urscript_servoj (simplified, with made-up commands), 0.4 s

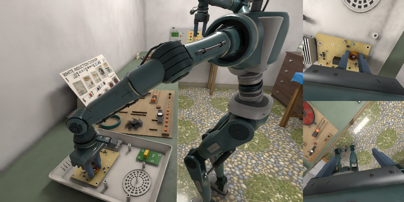R joints 133 51 -104 114 -58 98 -119, 361 -208 1185, 0 0 -100, 0 -100 0, 110. L joints 68 87 -110 56 -64 56 -18, 262 710 810, 0 0 -100, -36 93 0, 28. Torso joints 425. Base. Camera -131 849 1275, 58 -66 -47, -75 -66 -1
right: servoj([2.3270, 0.8979, -1.8147, 1.9870, -1.0053, 1.7138, -2.0689])
right: rq_move(0)
left: servoj([1.1887, 1.5252, -1.9258, 0.9813, -1.1164, 0.9705, -0.3119])
left: rq_move(190)
set_torso([0.425])
set_base([0.000, 0.000, 0.0000])

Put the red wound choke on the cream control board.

left: rq_move(162)
